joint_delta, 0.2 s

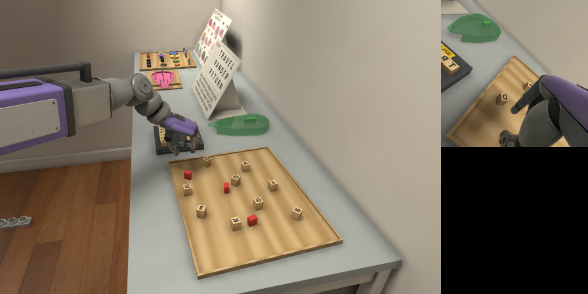R joints -24 80 73 -29 -54 52, 661 203 905, 1 0 -100, 96 -29 1, 13, tips 15 25 121, 15 70 123, 6 36 87, -9 31 78, -18 33 70. Torso joints 696. Base. Camera 329 -473 1385, 47 70 -53, 83 -55 1

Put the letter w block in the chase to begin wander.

R546479457523541451499t500500500i500500500m500500499r500500500l501500500
